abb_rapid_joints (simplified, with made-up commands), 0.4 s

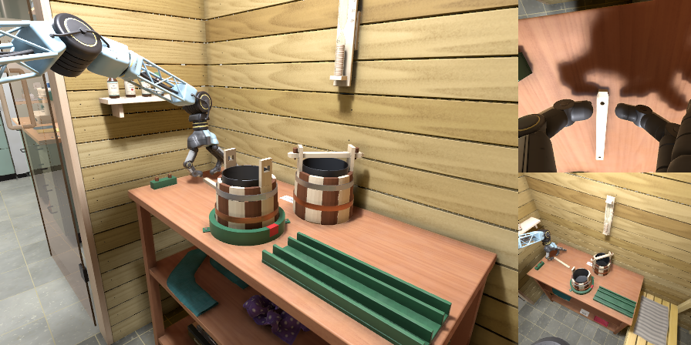R joints 1 76 -35 49 28 67 23, 904 -254 807, -12 -11 -99, 67 -75 0, 29, tips 0 -28 158, 30 124 157, 0 25 160, -30 124 157. Torso joints 526. Camera -203 -622 1191, 94 14 -31, 14 -99 0
MoveAbsJ [1.0,76.0,-34.8,49.0,28.2,67.0,22.6], v10, fine, tool0;
g_MoveTo 29.3;
Set_thumb [0.0,-28.0,157.7];
Set_index [30.3,124.4,157.3];
Set_middle [0.0,24.6,159.7];
Set_ring [-30.3,124.3,157.4];
Set_torso [526.1];

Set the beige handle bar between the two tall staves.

MoveAbsJ [1.3,77.1,-34.8,47.7,28.1,67.4,23.5], v30, fine, tool0;
g_MoveTo 29.5;
Set_thumb [0.0,-27.3,157.4];
Set_index [30.3,125.1,157.5];
Set_middle [0.0,25.6,160.1];
Set_ring [-30.3,124.9,157.6];
